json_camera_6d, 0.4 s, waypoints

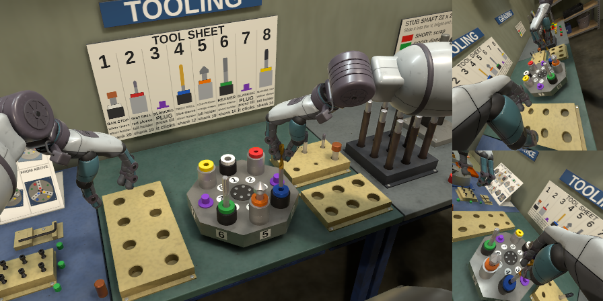R 139 5 918, 0 80 60, -78 -37 50, 0, tips 22 50 153, 33 69 155, 9 70 154. L -243 83 803, 3 82 57, -59 48 -65, 56, tips 21 -20 153, 34 -96 155, 9 -96 155. Base. Camera 766, -4 -82 -57
{"right": {"position": [0.139, 0.005, 0.918], "rotation": [-0.623, 0.474, -0.622, -0.782, -0.373, 0.498], "gripper": 0.000, "thumb": [0.022, 0.050, 0.153], "index": [0.033, 0.069, 0.155], "middle": [0.009, 0.070, 0.154]}, "left": {"position": [-0.243, 0.083, 0.803], "rotation": [0.805, 0.321, -0.498, -0.592, 0.478, -0.649], "gripper": 0.056, "thumb": [0.021, -0.020, 0.153], "index": [0.034, -0.096, 0.155], "middle": [0.009, -0.096, 0.155]}, "base": [0.000, 0.000, 0.000]}

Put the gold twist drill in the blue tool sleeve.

{"right": {"position": [0.139, 0.010, 0.921], "rotation": [-0.622, 0.473, -0.624, -0.783, -0.373, 0.498], "gripper": 0.000, "thumb": [0.022, 0.056, 0.151], "index": [0.032, 0.065, 0.153], "middle": [0.009, 0.066, 0.153]}, "left": {"position": [-0.243, 0.083, 0.803], "rotation": [0.806, 0.321, -0.498, -0.592, 0.478, -0.649], "gripper": 0.056, "thumb": [0.021, -0.020, 0.153], "index": [0.034, -0.096, 0.155], "middle": [0.009, -0.097, 0.155]}, "base": [0.000, 0.000, 0.000]}
